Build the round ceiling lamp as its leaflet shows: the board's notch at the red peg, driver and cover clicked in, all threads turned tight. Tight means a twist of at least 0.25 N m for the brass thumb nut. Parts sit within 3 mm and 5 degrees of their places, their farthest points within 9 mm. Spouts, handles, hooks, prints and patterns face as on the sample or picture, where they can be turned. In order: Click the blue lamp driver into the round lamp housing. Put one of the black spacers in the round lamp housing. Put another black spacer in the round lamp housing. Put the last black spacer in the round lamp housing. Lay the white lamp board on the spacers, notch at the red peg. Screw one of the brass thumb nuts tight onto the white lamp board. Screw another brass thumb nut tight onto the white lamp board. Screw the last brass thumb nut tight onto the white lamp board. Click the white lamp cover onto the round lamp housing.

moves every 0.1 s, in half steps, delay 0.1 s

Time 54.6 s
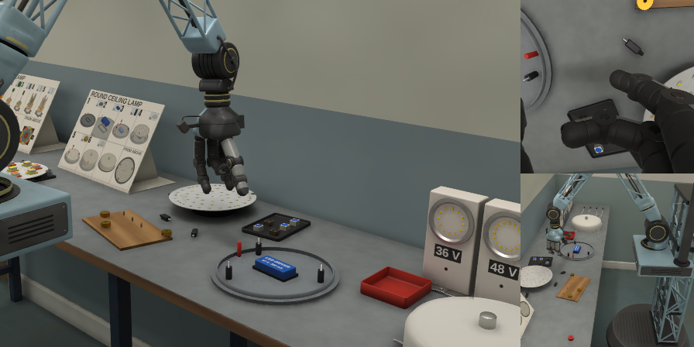C516 R478610625506599491446511584056t500394668i530510680m500474628r470510680e428456568

R426506601487460489500t500495497i500494496m500501495r500495496
R430510598489460488500i500495496m500501495r500495496
R433514593491460488500i500496496r500495496
R436520588493460487500t500501500i500496496r500495496
R437524586492458485500t500501501i500496496r500496496
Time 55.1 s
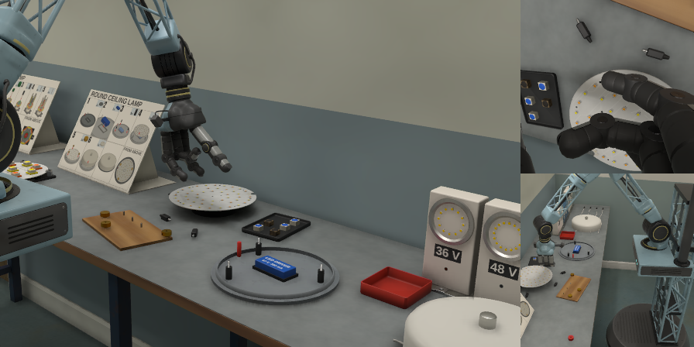C516 R460612651521597484422526556064t500388664i530502674m500475619r470502674e417463586

R439526579494458485500i500496496r500496496
R444530574496460484500t500499500i500497496r500497496
R454528563497466486500t500501500
R465522548498476490500
R478514528500486494500
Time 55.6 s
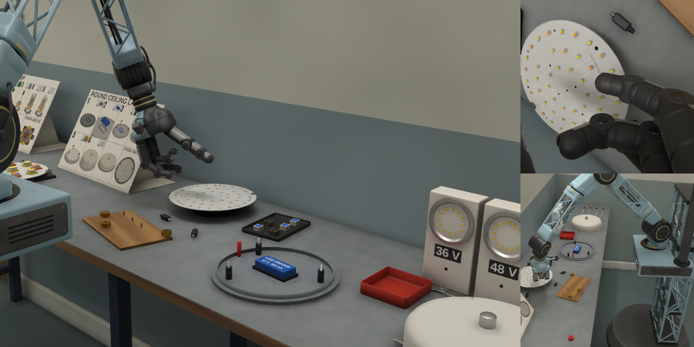C516 R444620673539591490411540521063t500389665i530496667m500475619r470496667e403473602

Rt500498499
R498502500502498500500t500498499
hold
Rt500501500
R500510500t500501500
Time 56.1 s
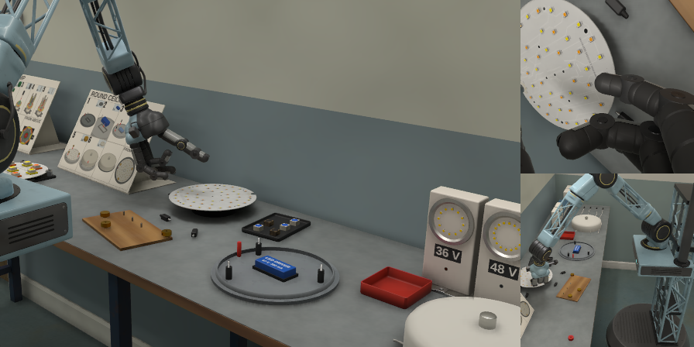C516 R442621676541591492411542517064t500387664i530496667m500475619r470496667e401474603

R498528499t500499500
R496544499
R494552501
R496554501
R496552501
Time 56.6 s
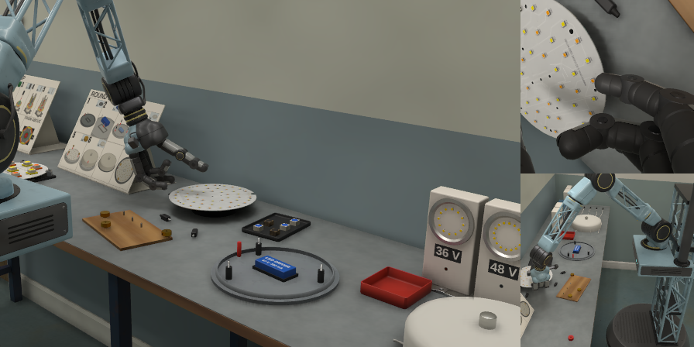C516 R441631676541591492411542517064t500387664i530496667m500475619r470496667e401480608

R503542497
R519526495
R531512492
R533502494
R530498495
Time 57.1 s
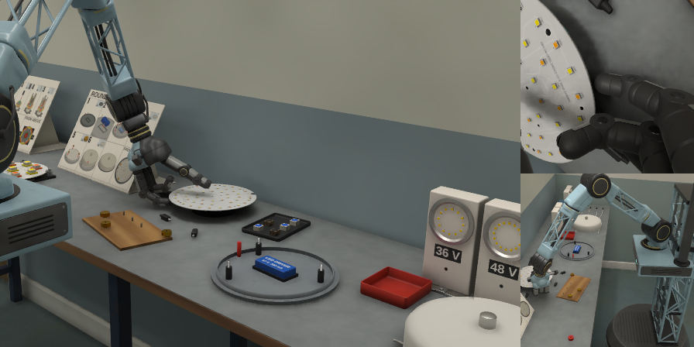C516 R444639675541591492411542517064t500387664i530496667m500475619r470496667e402484611

R526494496
R517492496
R508494498
R502500500500500498500
hold
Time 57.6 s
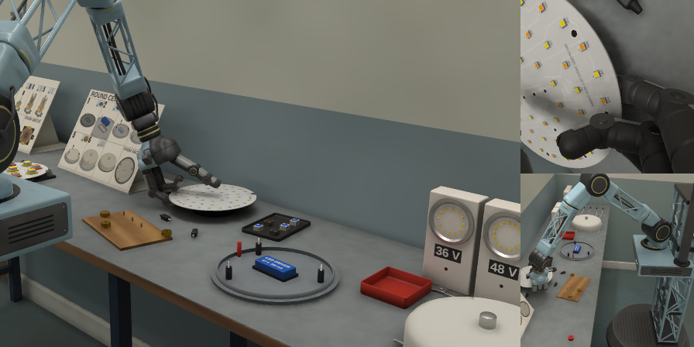C516 R450638674541591492411542517064t500387664i530496667m500475619r470496667e405483610

hold
Ri500498498m500503509r500498498
hold
Rm500503509
Rm500504509
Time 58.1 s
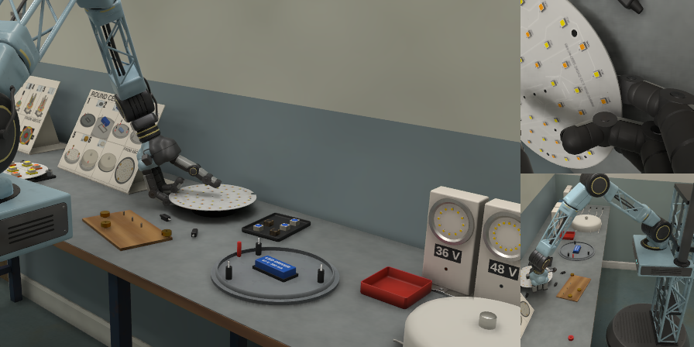C516 R450638674542590492411543517066t500387664i530495666m500476625r470495666e405484610

Ri500498499m500505510r500498499
Ri500497498m500506511r500497498
Ri500496497m500507511r500496497
Ri500495496m500508511r500495496
Ri500493495m500508511r500493494
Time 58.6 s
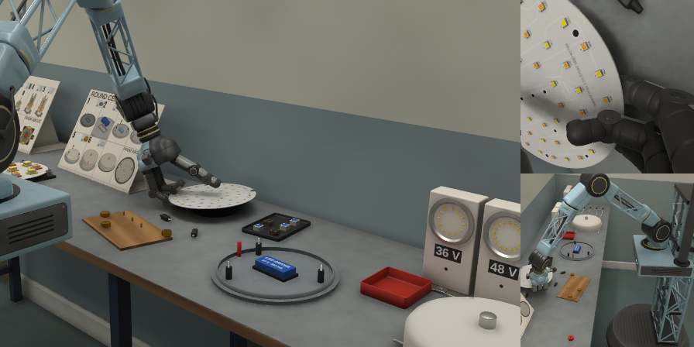C516 R450638674542591492411542517067t500387664i530496666m500477631r470496667e405484610

Ri500492494m500509511r500492493
hold
hold
R500476500
R500452498
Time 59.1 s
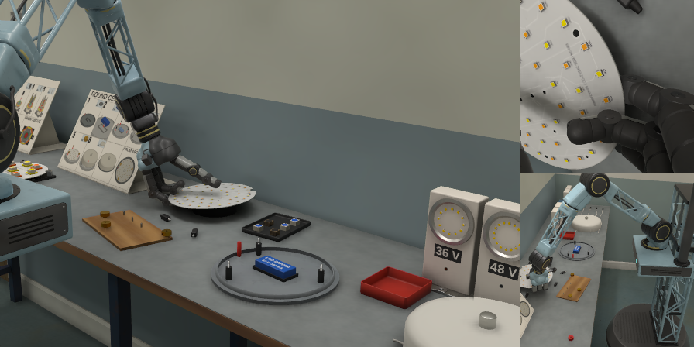C516 R450638674542591492411542517067t500387664i530496666m500477632r470496666e405484610

R501444487500502500500i500497498m500501506r500497499
R504452476500504500500i500496497r500495498
R508466465500510500500i500494496r500493497
R507478455500518500500i500490493m500504508r500490493
R508490449498526500500i500488491m500506510r500488491
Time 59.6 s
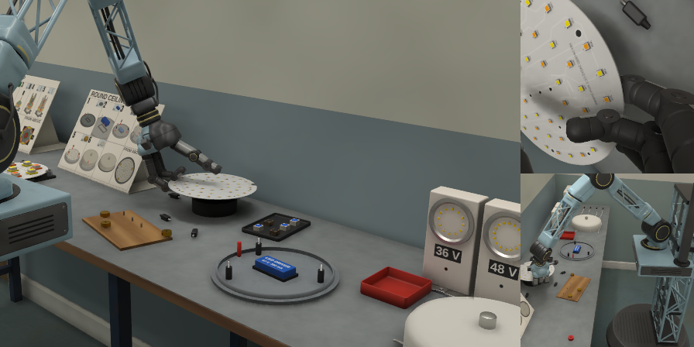C516 R450627670541591491411542521065t500387664i530497667m500475634r470497668e405475603

R510494448498534499500i500488491m500510512r500488491
R511496446500542498500
R509494446500546500500
R510494448498550500500
R514496447498552500500
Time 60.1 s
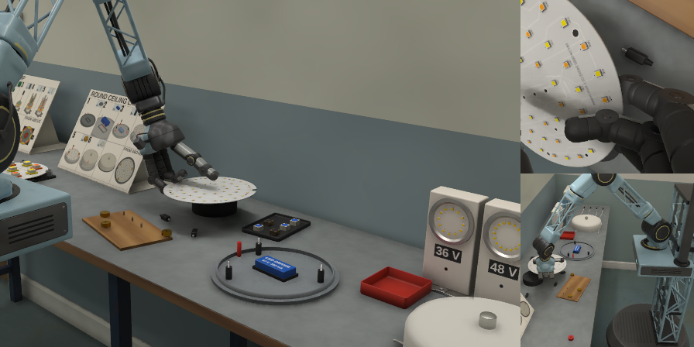C516 R453625654534591477425541552064t500387664i530495666m500474634r470495667e407472599

R516498447498552500500
R516496447500550500500
R516496449500550500500
R519496446498552500500
R522496447499552502500
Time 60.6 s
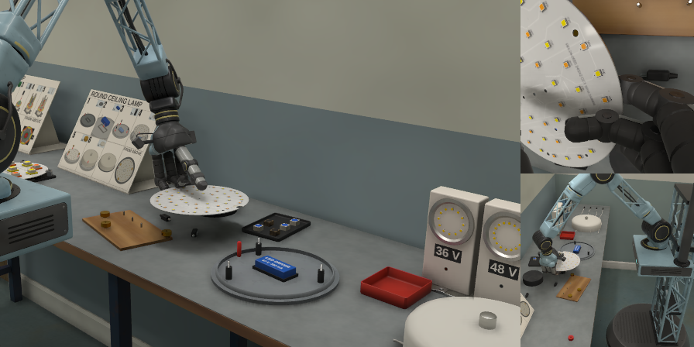C516 R456624641521591465454541579064t500387664i530495666m500474634r470495667e411471597

R522496447500550502500
R522498449500550500500
R524498449498550500500
R526498448498550500500
R528498448500552500500
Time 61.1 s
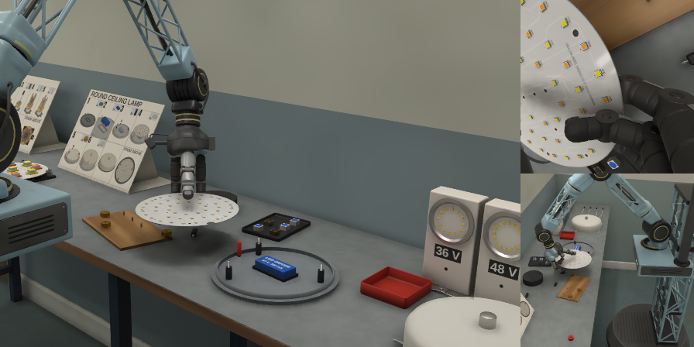C516 R461624627502592460495540592064t500387664i530495666m500474634r470495667e419470593

R529498450500552500500e529498484
R529498451500550502500e529500484
R531498449500550500500e532498480
R530498447500550500500e533498477
R528498448498550500500
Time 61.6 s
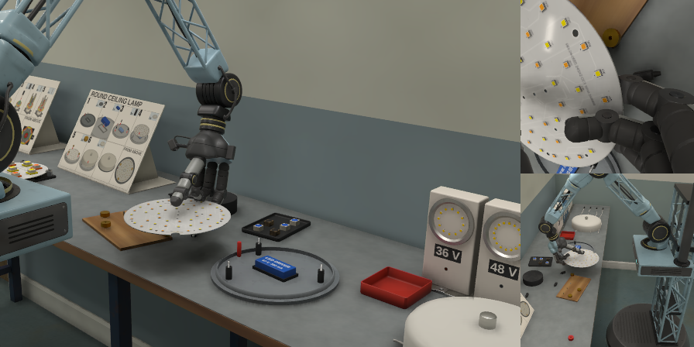C516 R469624613484592464538539584064t500387664i530495666m500474634r470495667e427469588

R529500450498550500500
R528500448500552500500
R528498448500552502500
R528498448500550502500
R528500448500550500500
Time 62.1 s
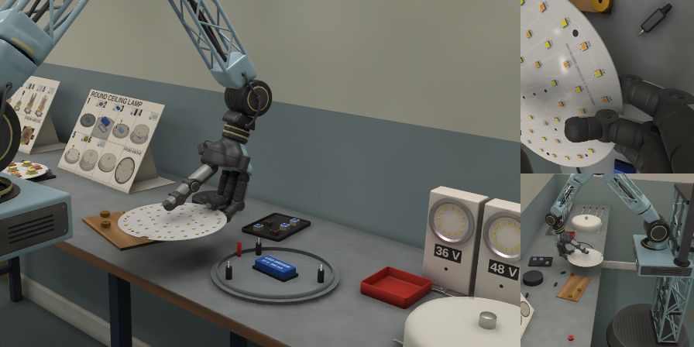C516 R476623599470592476573539557064t500387664i530495666m500474634r470495666e436467580

R528500446500550500500
R528498446500550500500
R528498448499550502500
R526498448499550502500
R531498449500550500500
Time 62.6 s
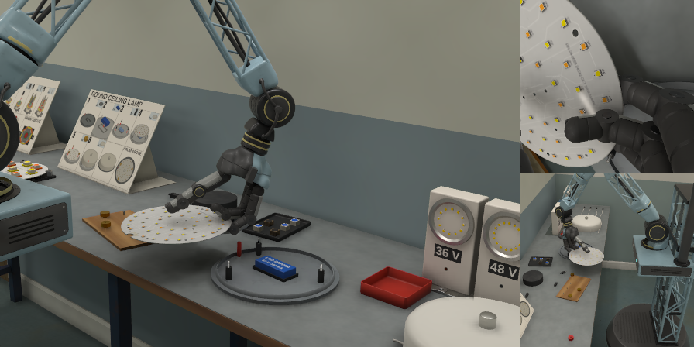C516 R483624585462592493591538517064t500387664i530495666m500474634r470495666e443466572

R531498451500550500500
R531498451500552500500
R531500451500552500500
R533498451500550500500
R533498452500550500500
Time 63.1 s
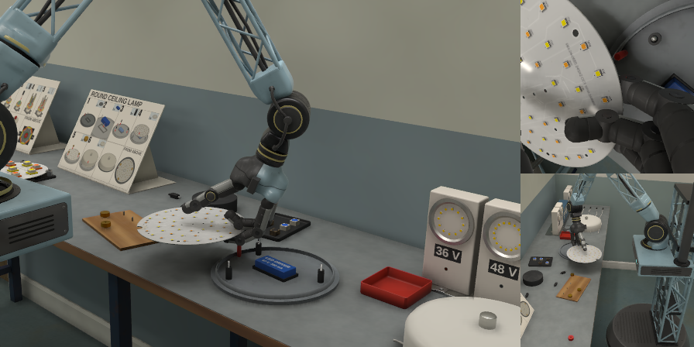C516 R491624573464593511589538473064t500387664i530495666m500474634r470495666e450465562

R536498456500550500500
R536498456500550500500
R536498456500550500500e513500478
R536500456500550500500
R537500460500548500500
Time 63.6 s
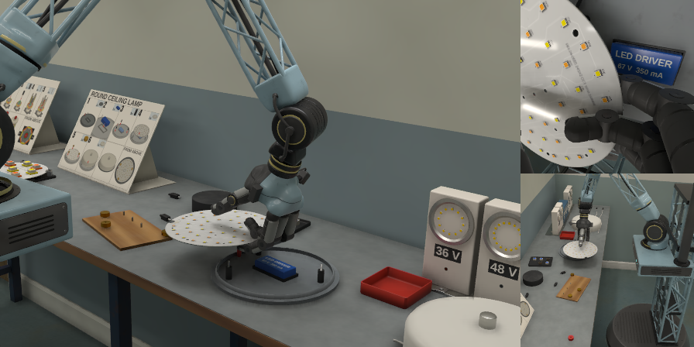C516 R501623561473593525567537435064t500387664i530495666m500474634r470495666e454464555

R539498459500546500500
R539498459500542500500
R538498462500534500500
R536498464500526498500
R535500467500518498500
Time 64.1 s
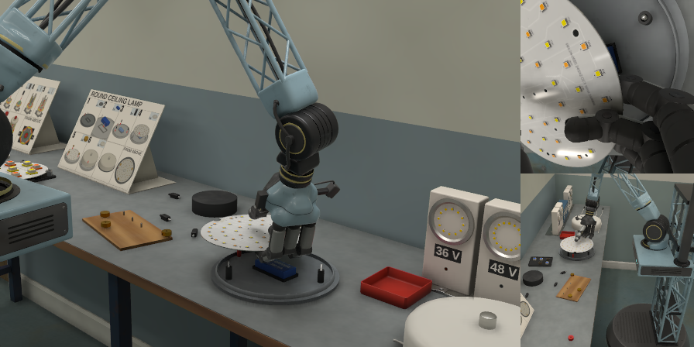C516 R513624549486593533534536413064t500387664i530495666m500474634r470495666e458465549

R528512472500510500500
R522524480502506500500
R512532489502502500500
R503532495
R498522500
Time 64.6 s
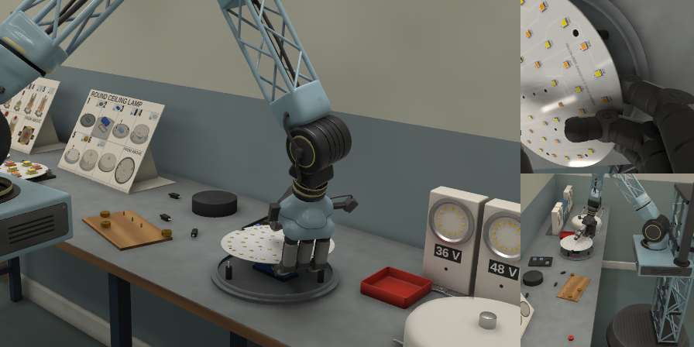C516 R519628544489593534527536411064t500387664i530495666m500474634r470495666e464469547

R498508500
hold
hold
R498504500504500501500
R496508499509500502500
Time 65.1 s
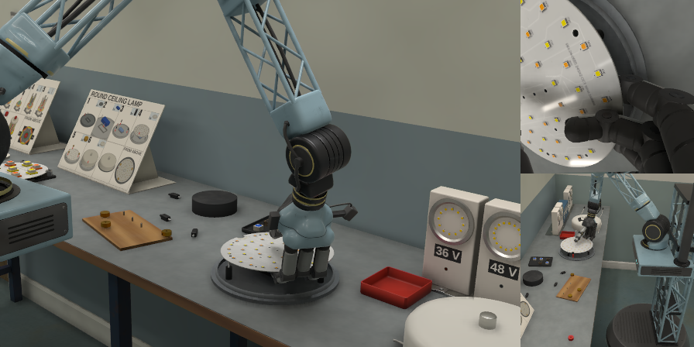C516 R519631544489593534527536411064t500387664i530495666m500474634r470495666e466471547

R496510499
R498508499
R498508500502500501500
R500508500
R500508500
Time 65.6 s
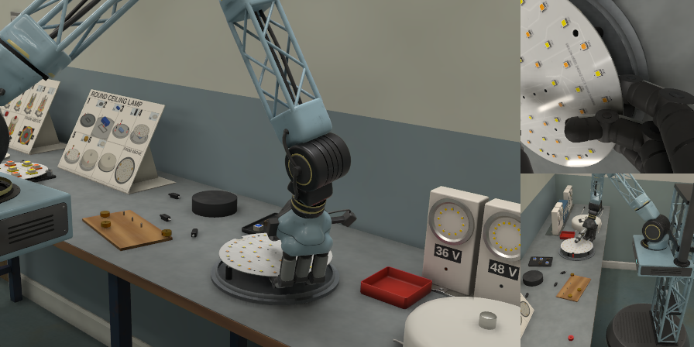C516 R518634544488592537527539412064t500387664i530495666m500474634r470495666e469473545

R498508500
R500508500
R500506500
hold
hold
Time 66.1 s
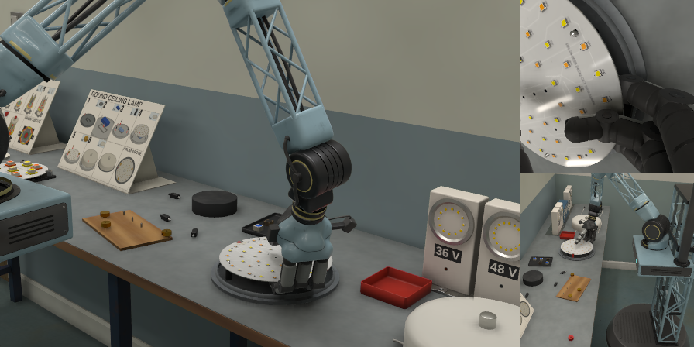C516 R518636544488592538527540412064t500387664i530495666m500474634r470495666e470475545

hold
Ri500499500m500499492r500499500
Ri500499500
Rm500498494
R500500500m500499497
Ri500499498m500499498r500500499
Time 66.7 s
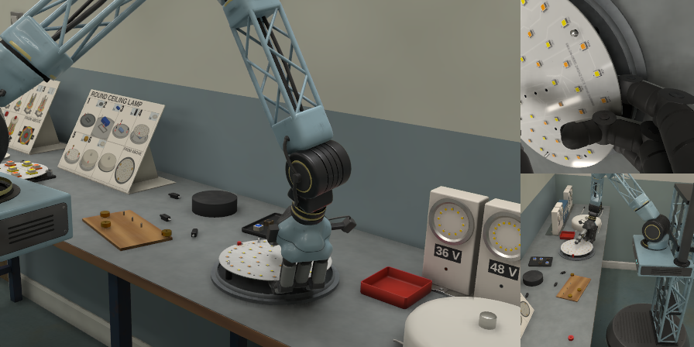C516 R518636544488592538527540412063t500387664i530495667m500473627r470494667e470475545

Rr500500498
hold
Ri500500499
Rm500500498r500500501
Ri500500501m500500496
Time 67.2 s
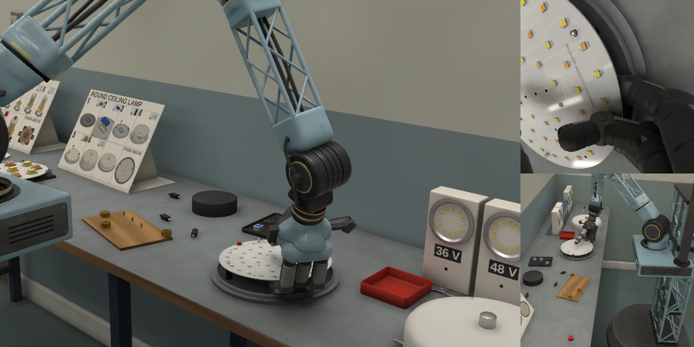C516 R518636544488592538527540412062t500387664i530495665m500473625r470495665e471475545

Rm500499496r500499502
Ri500500502
Ri500499501r500498501
Ri500498500r500498499
R500498494i500497498r500498497
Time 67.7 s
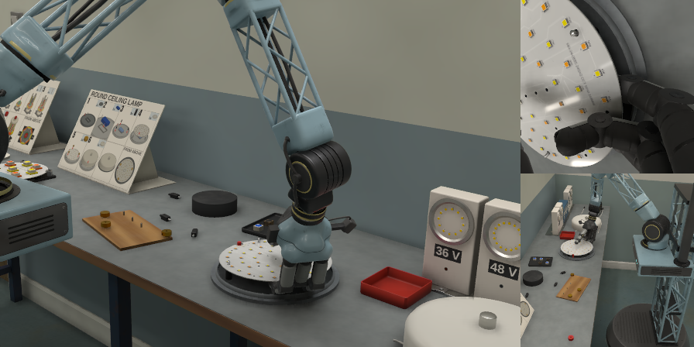C516 R518636544488592538527540412061t500387664i530496668m500472621r470495668e471475545

R503498487i500496497r500499496e501504504
R505500480i500497496e504504501
R507500480i500499496r500502498e507504494
R508498473i500501497r500503500e508502490
R509498469i500504500r500503502e507502488
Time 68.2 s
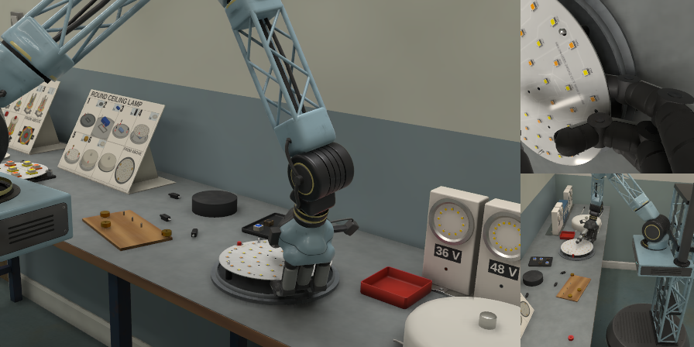C516 R519636541488592538527540412061t500387664i530492664m500472621r470494664e471476544

R509490471i500505503r500502504e502498485
R510478473i500505505r500499502
R505462480i500502504r500499500
R501450489498500500500i500499501
R501450498
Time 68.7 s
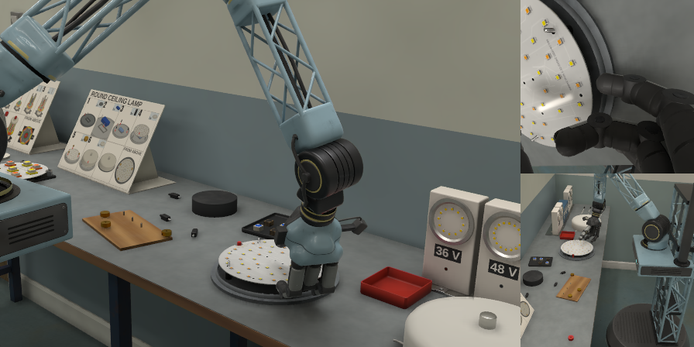C516 R521632533488592538527540412061t500387664i530498668m500472621r470496667e471474541

R500458500
R500474500500500500500
Rr500501501
R500498500
hold
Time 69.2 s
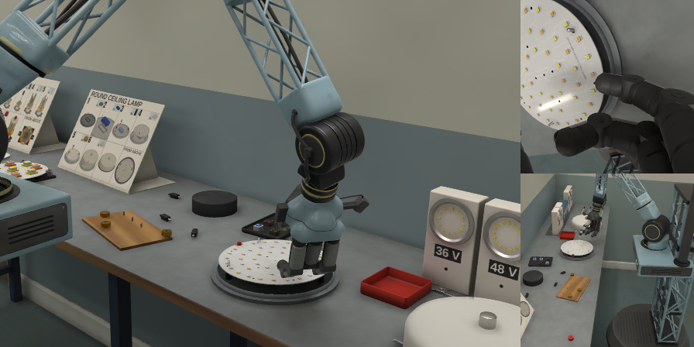C516 R521623533488592538527539412061t500387664i530497667m500472621r470496667e465468541

Rt500502502i500506504m500502506r500507504
Rt500526512i500590512m500551551r500590512
Rt500545512i500620495m500581556r500620495
Rt500536508m500575540r500600484
Rt500515501i500548478m500559510r500548478
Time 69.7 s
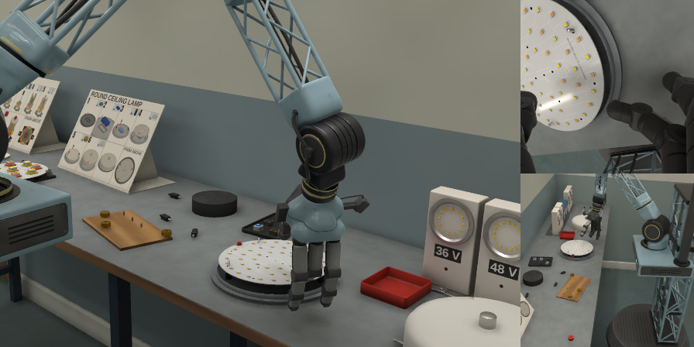C516 R521623533488592538527539412087t500417676i530592678m500526675r470591678e465468541

Rt500502499i500517488m500532500r500517488
Rt500496499i500511491m500524499r500511491
Rt500497500i500507494m500517499
Rt500493501m500513500
Rt500487500m500512500
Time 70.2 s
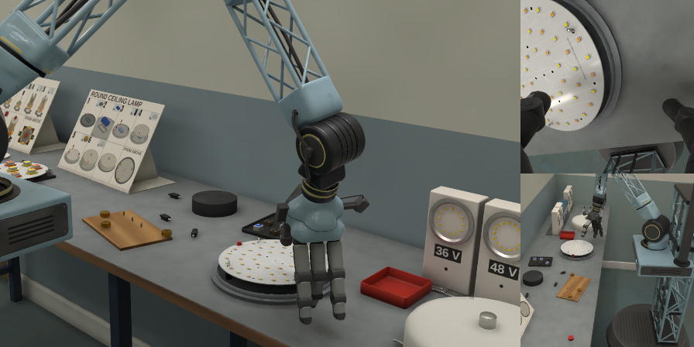C516 R521623533488592538527539412132t500423676i530624658m500578678r470624658e465468541

Rt500486500m500507501
Rt500491500m500507500
hold
Rt500498500
R499494502t500502500m500497500
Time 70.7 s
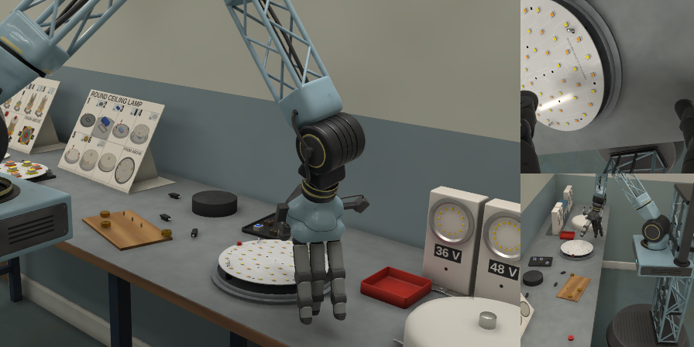C516 R521623533488592538527539412152t500408676i530625657m500590678r470624657e465468541

R495480505500498500500t500506500m500493500
R489470513500492500500t500509500m500490500
R476474527498480499500t500510499m500490500
R466484544496464499500t500509499m500490500
R456494556495444497500t500508499m500490500
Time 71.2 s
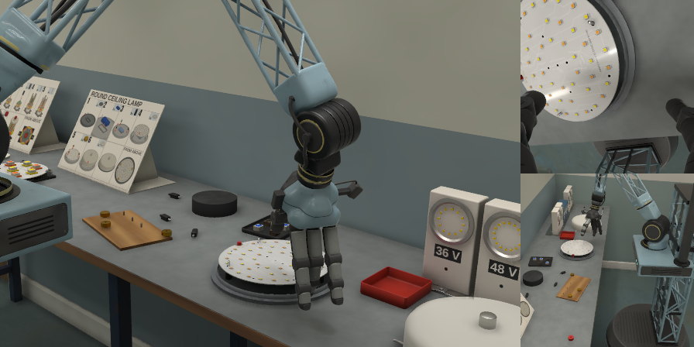C516 R516617538483592534540538416133t500420676i530625657m500576678r470624657e459464543

R452500562495428497500t500507500m500490500
R450500564495420495500t500507500m500489500
R450498564494418493500t500507500m500489500
R448498565494416493500t500507500m500489500e459490549
R448500565494416493500t500508500m500489500
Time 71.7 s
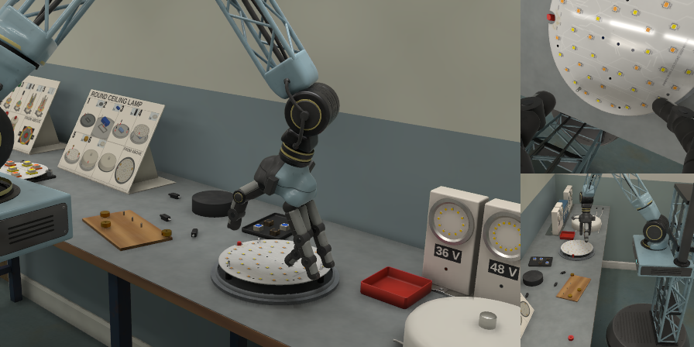C516 R503617554471595512588531463106t500430676i530625657m500560678r470625657e450461554

R446500565496416493500t500508500m500489500
R446500563500418492500t500509500m500489500
R445500561500418494500t500509500m500488500
R445500561500418494500t500509500m500488500
R446500563502418493500t500509500m500488500
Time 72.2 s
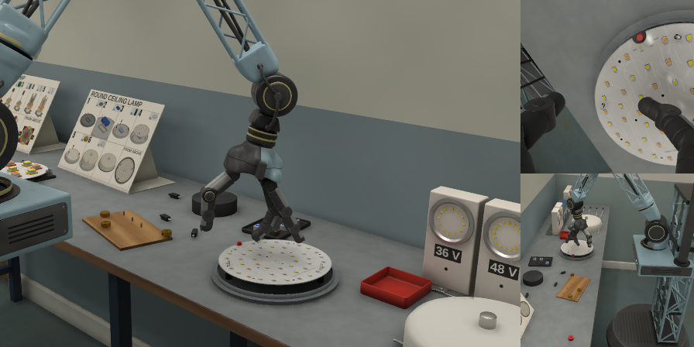C516 R488617571478597490590524537077t500442676i530625657m500542678r470625657e437457561

R445500561504418493500t500509500m500489500
R447502561506416492500t500509500m500489500
R449504558507416494500t500510500m500494500
R450506556507418496500t500511500m500494500
R450510554506418499500t500512500
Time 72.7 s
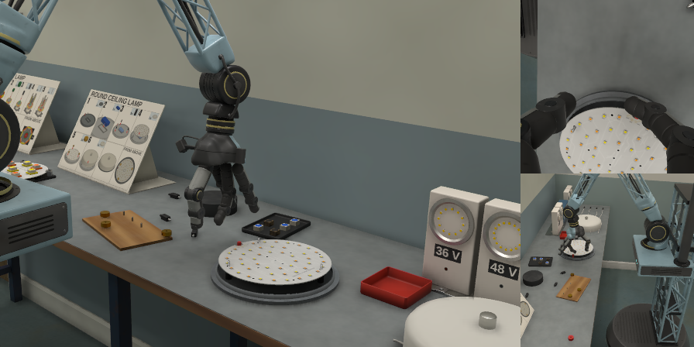C516 R476618585493598484545517588053t500454676i530625657m500530678r470625657e427453563

R451512551508418498500t500512500
R453514551508418500500t500512500
R456514548508418500500t500505498i500499501m500492497r500499501
R458518546509418502500t500502500i500500499m500500499r500500499
R458520546509418504500t500503499i500500499m500502500
